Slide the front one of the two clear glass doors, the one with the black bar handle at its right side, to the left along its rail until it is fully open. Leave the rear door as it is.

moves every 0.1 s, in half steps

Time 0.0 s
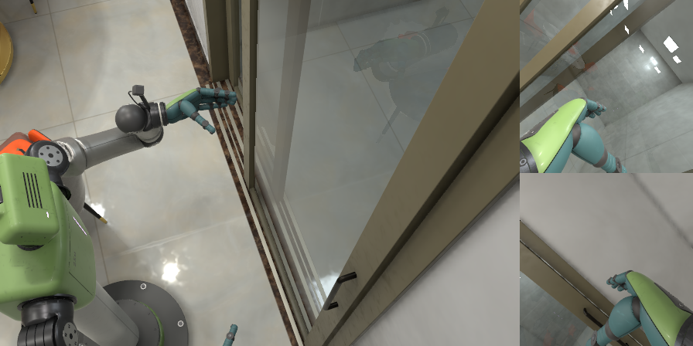C563 R504807300562507578578491438096t515488623i521606624m504606625r487607622l472604602e422884261 L483781434591499459459492409096t515512623i521394624m504394625r487393622l472396602e423857466

Lr500501500
L505506490502500502500t500499500i500501500m500501500l500501500
L515514475503500506500
L525526458507502511500t500496501i500503501m500503500r500502500l500502501
L532536443508502515500t500497501m500501500r500501500l500499500
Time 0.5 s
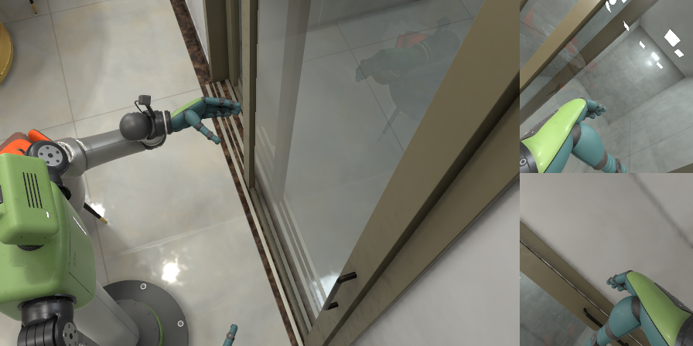C563 R504807300562507578578491438096t515488623i521606624m504606625r487607622l472604602e422884261 L487786427591506459459493409096t515510624i521396625m504396625r487395622l472397603e425856464

L535542431510500515500t500496501i500503501r500504500l500502502
L538546422510502517500t500493501i500505501m500501500r500506500l500504502e532492465
L539550418510502517500t500497500i500503500m500503500r500502500l500501500e534492461
L539550418510502517500t500498500i500503500m500505500r500503500l500501501e533494455
L539550418510502517500t500498500i500503500m500505500r500504500l500502501e531496451
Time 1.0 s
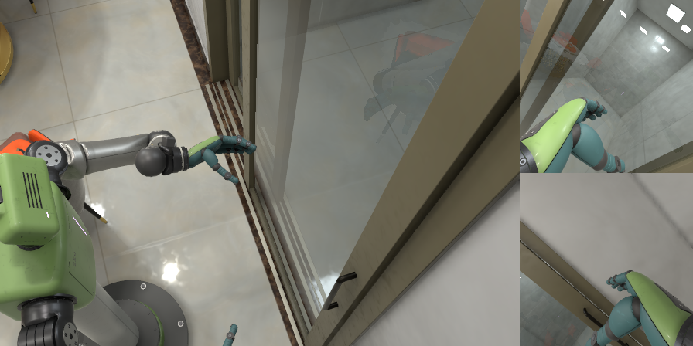C563 R504807300562507578578491438096t515488623i521606624m504606625r487607622l472604602e422884261 L497800405588524459459495409088t515504624i521402626m504399625r488400622l472399604e434855453

L537550417510502517500i500503500m500505500r500505500l500505503e530498449
L537550417508502515500t500496500i500504500m500505500r500505500l501505503e528500447
L537550419509502513500i500503500m500505500r500504500l501500500e524500446
L539550418509502513500t500496500i500503500m500505500r500504500l500502501e522500444
L539548420507502513500t500495500m500502500r500505500l500504502e520500444
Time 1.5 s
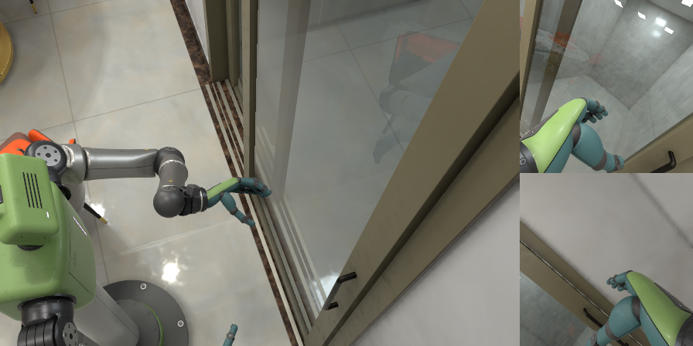C563 R504807300562507578578491438096t515488623i521606624m504606625r487607622l472604602e422884261 L507814382583539461458498409076t515499625i521407626m504407625r488407622l472404606e441855438

L539550418507502511500t500482500i500508500m500504500l500506503e518500442
L541552420507502511500t500499500i500501500l500501500e514500443
L542550422505502509500t500498500i500503500m500505500r500504500l500503501e512498443
L544550422505502509500t500500499m500501500l500503501e517482454
L548548425505502509500t500486499i500507500m500503500e525458470
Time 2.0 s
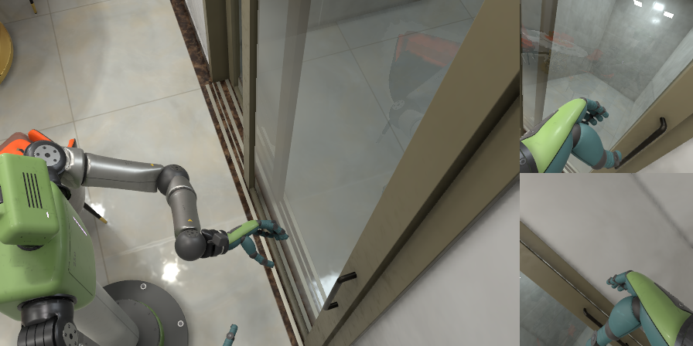C563 R504807300562507578578491438096t515488623i521606624m504606625r487607622l472604602e422884261 L518829360579549462457500410063t515490624i521412626m504411625r488413622l473412610e445853423

L552546429503502506500t499500500i500501500m500503500e529442477
L557544438t500497500i500502500e527440475
L560538446502500504500t500508500e523442472
L556528464e519448474
L546518479e512458485
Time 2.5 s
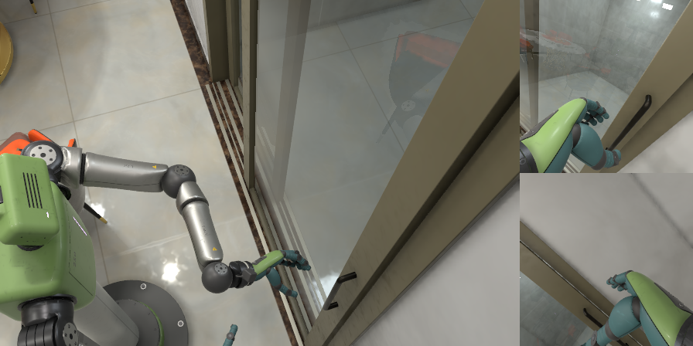C563 R504807300562507578578491438096t515488623i521606624m504606625r487607622l472604602e422884261 L533839345577552463457500410061t515491624i521415626m504414625r488414622l473413610e452838415

L531510491500502500500t500502500e507472493
L512502497
L502500500
hold
Lt500499500i500499500l499497499
L516504498t500495500i500503500m500505500r500505500l500501499e504486496
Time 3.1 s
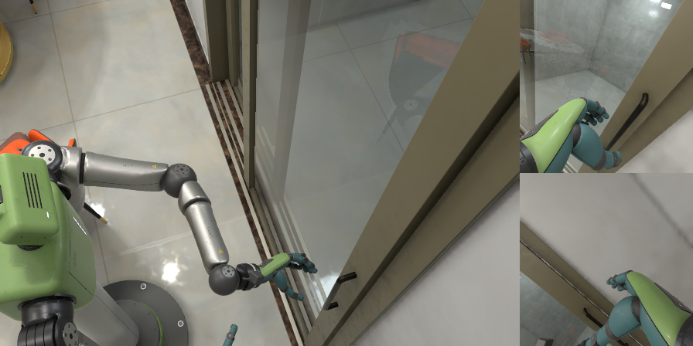C563 R504807300562507578578491438096t515488623i521606624m504606625r487607622l472604602e422884261 L537841344576552462456500410062t515492624i521415626m504414625r488414622l473413610e453834414

L543510492t500494500i500504500l500502499e508464485
L562516488t500490500i500509500m500510500r500510500l500507499e509452471
L572518487t500495500i500510500m500505500r500505500e506456458
L568516489t500492500i500512500m500509500r500509500e501476450
L557514490t500493500i500510500m500508500r500508500l499501499e496490447
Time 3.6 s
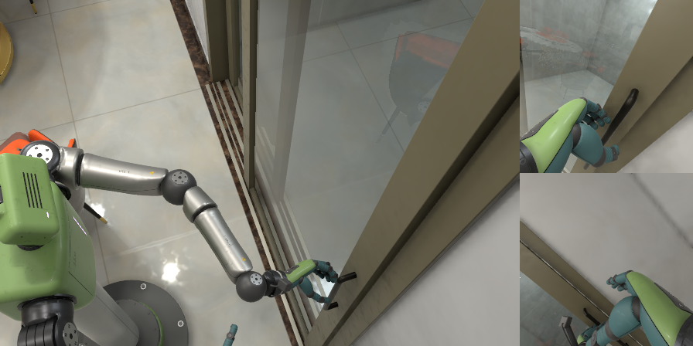C563 R504807300562507578578491438096t515488623i521606624m504606625r487607622l472604602e422884261 L554845341576552463456500410039t515481624i521428626m504426625r488425622l473421609e454825404

L543512492t500497500m500505500r500505500l499504500
L529508495t500497500i500507500m500505500r500505500l500505500
L514504497t500496500i500507500m500505500r500505500l500505500
Li500507500m500505500r500505500l500505500
Lt500495500i500507499m500505500r500505500l500505500
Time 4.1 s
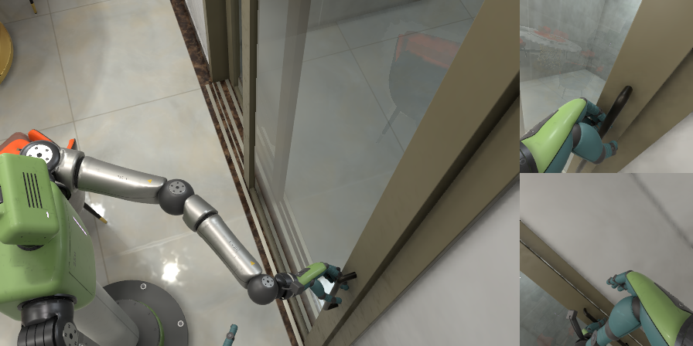C563 R504807300562507578578491438096t515488623i521606624m504606625r487607622l472604602e422884261 L559846340576552463456500410023t515475625i521439626m504434625r488434622l472428609e453824397

Lt500495500i500507499m500505500r500505500l500505500
Lt500495500i500506500m500505500r500505500l500505500
Lt500495500i500505500m500505500r500505500l500505500
Lt500495500i500505500m500505500r500505500l500505500
Lt500495500i500504500m500505500r500501500l500505500
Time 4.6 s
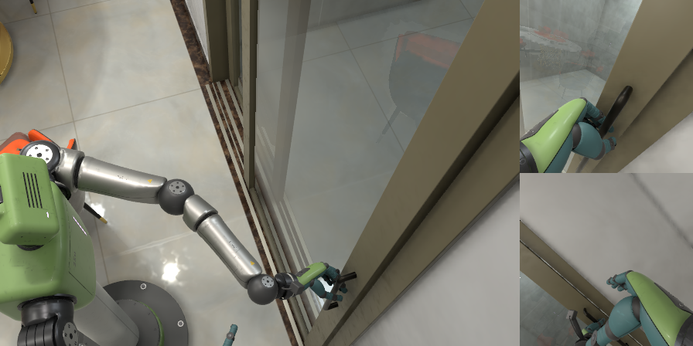C563 R504807300562507578578491438096t515488623i521606624m504606625r487607622l472604602e422884261 L559846340577552463456500410008t516468625i521448626m504442626r488440622l472436609e453824397

L500500498t499495500m500505500l500505500
Lt499495500m500505500l500505500
L498500502t500495500m500505500l500505500
L495500508t500495500l500505500
L495500514l500505500
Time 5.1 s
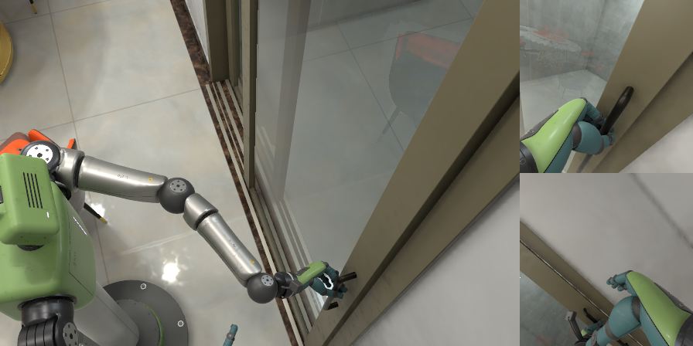C563 R504807300562507578578491438096t515488623i521606624m504606625r487607622l472604602e421884261 L559846341576552462456500410001t515463625i521447626m504448626r488440622l472444609e453824398

L494500519t501487495i499511496m500503498r500502499l501508500
L491500525500498500500t503469485i498519492m500507495r500504498
L490500535t505454472i497525487m501512492r500506498
L485498547500496500500t505455472i497525486
R496498504 L479496562t504456473i496524487m500512493
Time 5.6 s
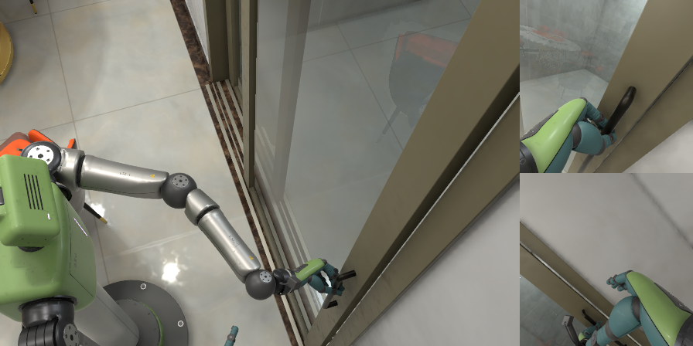C563 R504807299562507578578492438096t515488623i521606624m504606625r487607622l472604602e421884261 L558847343576552462455500411000t519463625i521452625m508449625r487444620l473451609e454826403

L476496576500494500500r501503499e504502579
L473496586500494500500
L470496593500494502500
L470496597500494502500
R498498504 L469496603498494500500e487506599
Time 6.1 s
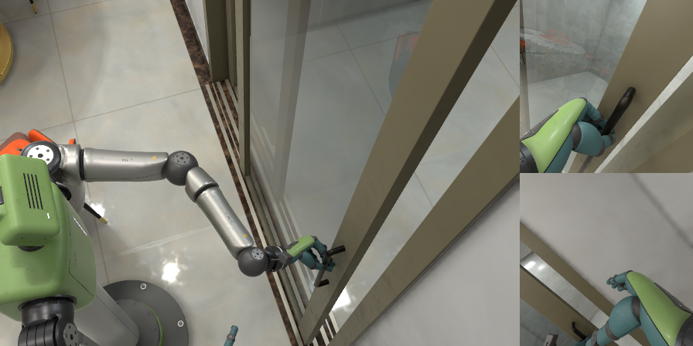C563 R504807300562507578578492438096t515488623i521606624m504606625r487607622l472604602e421884261 L552847361577552464458501409000t517463624i521453625m502449625r488445620l473451609e454828420

L466496611498492500500e481504605
L463496619e475504606
L462496627500492502500e466506609
L462496633500492502500e461504606
L462496633500490502500e455502606
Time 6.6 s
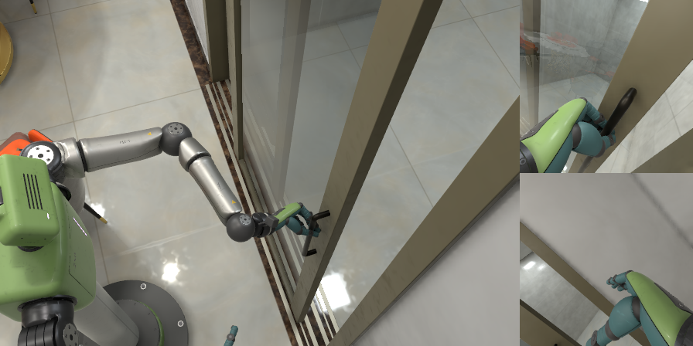C563 R504807300562507578578492438096t515488623i521606624m504606625r487607622l472604602e421884261 L544847385579552467461500408000t517464624i521454624m503450625r488445620l473451609e448829444

R498498504 L462496631e451500601
L464496629500492500500e446498597
L464496629500492500500e442498590
R500498504 L466496627498492500500e439496584
L466496629498492502500e435494582
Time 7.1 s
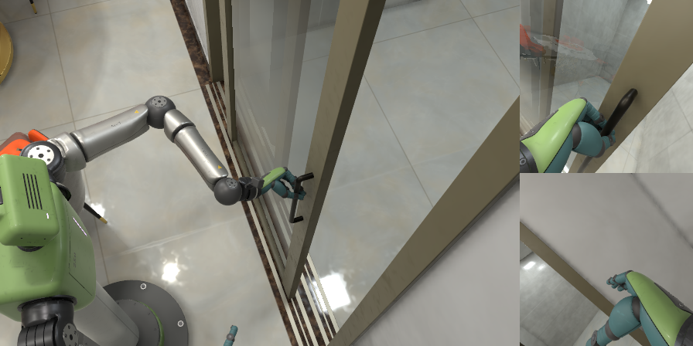C563 R504807300562507578578491438096t515488623i521606624m504606625r487607622l472604602e421884261 L535847412580552470465500406000t516464624i521454624m503451625r488445620l473451609e436829466

L466496629500490502500e432492575
L468496631500490500500e428490571
L468496633500490500500e424490568
L468496635500490500500e421488562
L468496635500490500500e419486558
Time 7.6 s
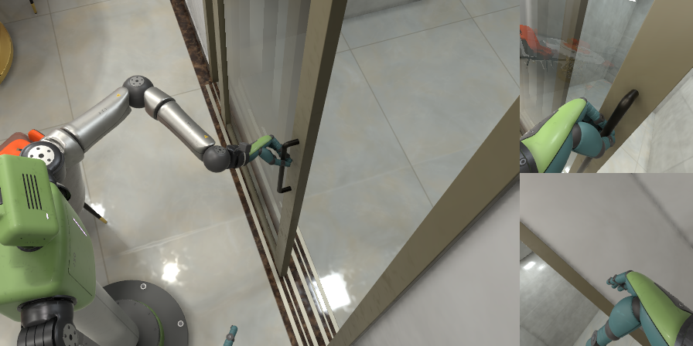C563 R504807300562507578578491438096t515488623i521606624m504606625r487607622l472604602e422884261 L527847439581552474470500405000t515465624i521455624m503452624r488446620l473451609e419828483

L468496635500490502500e420486552
L470496634500490502500e421486546
L470496630e426484538
L473496624500492500500e430484533
L478496614500490500500e439486526
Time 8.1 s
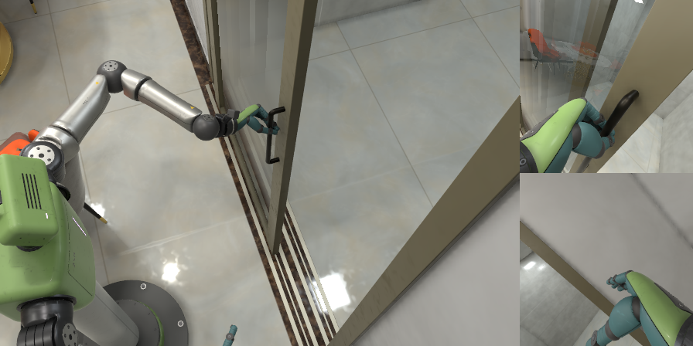C563 R504807300562507578578491438096t515488623i521606624m504606625r487607622l472604602e422884261 L518847465582552477474499403000t514464624i521455624m503452624r488445620l473451609e400825494

L481496603e450488519
L487496589502494500500e458488514
L490496575502494500500
L495498564500494500500
L498498556
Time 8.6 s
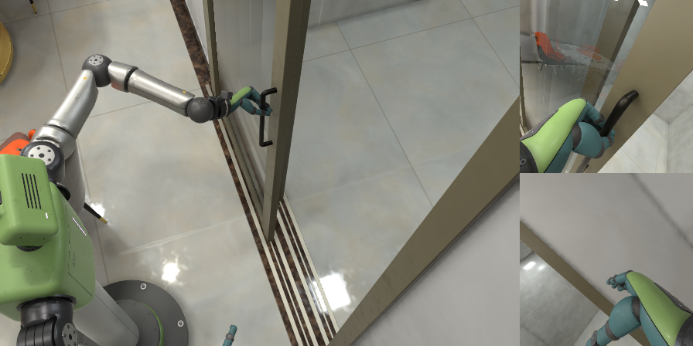C563 R503807300562507578578491438096t515488623i521606624m504606625r487607622l472604602e422884261 L513847480583552480477500403000t513463623i521455624m503453623r488445620l473451609e390823498

L499498552
L499498550
L501498550
L501498548
L501498544t508455475m502506496
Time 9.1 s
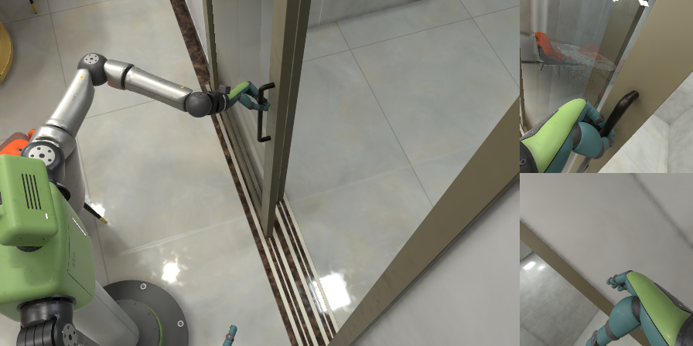C563 R504807300562507578578491438096t515488623i521606624m504606625r487607622l472604602e422884261 L512847484583552480477500403000t513464623i521456623m503453623r488446620l473451609e387823498

hold
hold
L507498527t507459478i498517490
L510498521t503480493i499508496m499502498r500501500
L512498515500496500500t500501500i500499500m500499500r500499500
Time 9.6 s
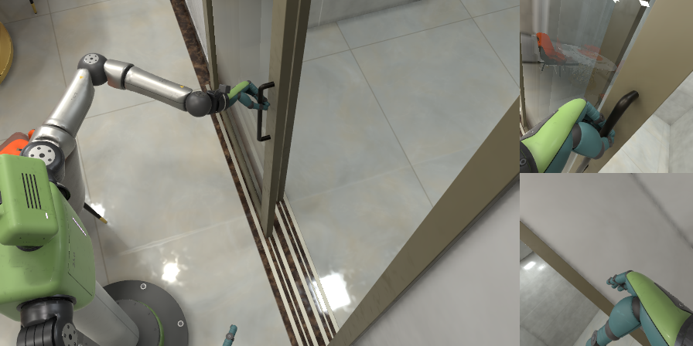C563 R504807300562507578578491438096t515488623i521606624m504606625r487607622l472604602e422884261 L512847484583552481478500403000t513465624i521457623m505454622r488446620l473451609e387823498

L511498511m500499500l500499500
L509500509t501500500i500497501m500498501r500498500l500498500
L504500504i500498501
L496498502t501499499i500497500m500497500r500497500l500497500
L486496499t501500499i500495500m500495500r500496500l500496500
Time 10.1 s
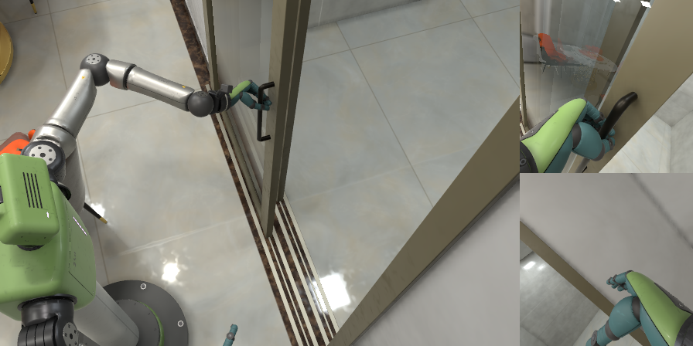C563 R504807300562507578578491438096t515488623i521606624m504606625r487607622l472604602e422884261 L513846485583552482479500402000t513468624i521454623m505451623r488443620l473448609e388823498

L466492494t501507500i500485501m500486502r500490501l500488500
L449486491t502515500i500482501m500485502r499485501l499484500
L431482487t501517501i500479502m499482501r500486501l498480500
L414478481t501518500i500477500m499480500r500485501l500480500
L410478478t500517501i500476500m499481501r500483501l499479500
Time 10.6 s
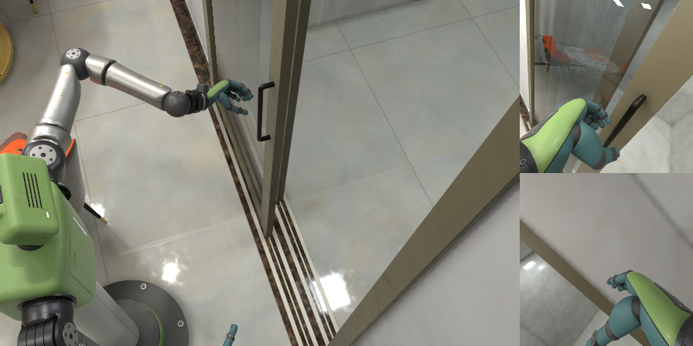C563 R504807300562507578578491438096t515488623i521606624m504606625r487607622l472604602e422884261 L495842481583552482479500402049t515488624i521423625m504424625r488423622l472422610e375820501

L416480481t500518500i500479500m500479500r500482501l501483499
L423482484t500517500i500483500m500481500r500479500l501486497
L437484485t500516498i500486500m500481500r500484499l501487495
L467492490i500490500m500485500r500489499l500488494
L490498497i500492499r500492499l500492496
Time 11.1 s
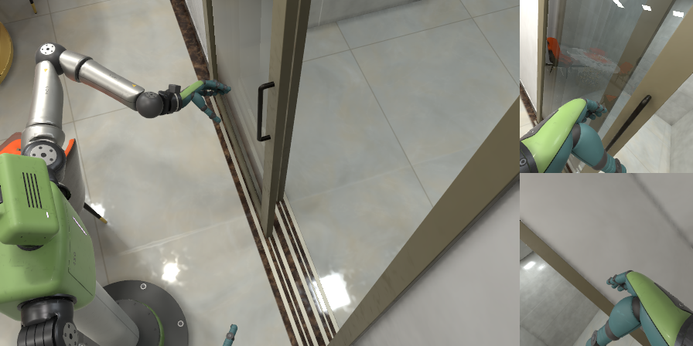C563 R504807300562507578578491438096t515488623i521606624m504606625r487607622l472604602e422884261 L479838478583552482479500402096t515511623i521397625m504396626r488397622l473400605e359814501

Ll499494497
hold
hold
hold
hold
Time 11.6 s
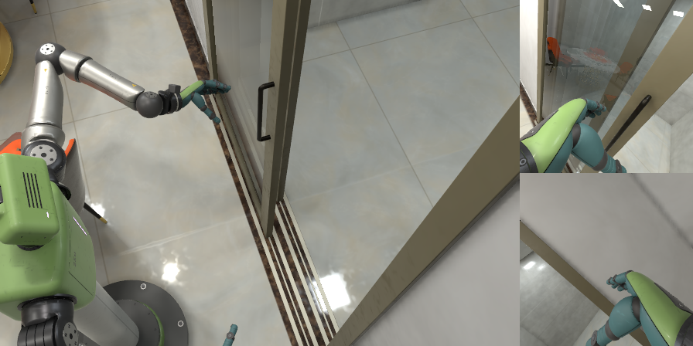C563 R504807300562507578578491438096t515488623i521606624m504606625r487607622l472604602e422884261 L479838478583552482479500402096t515512623i521394624m504394625r488393621l472396602e358814501

hold
hold
hold
hold
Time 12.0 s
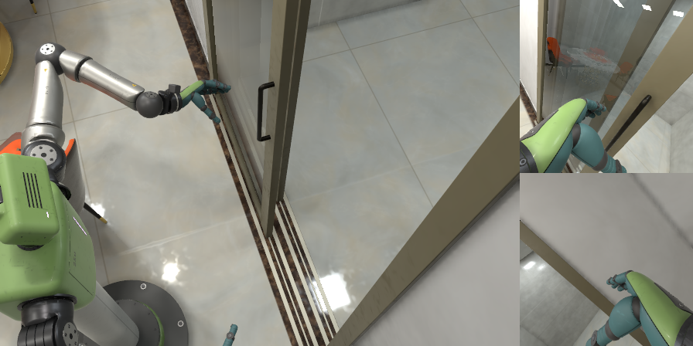C563 R504807300562507578578491438096t515488623i521606624m504606625r487607622l472604602e422884261 L479838478583552482479500402096t515512623i521394624m504394625r488393621l472396602e358814501

hold
hold
hold
hold
hold
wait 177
done
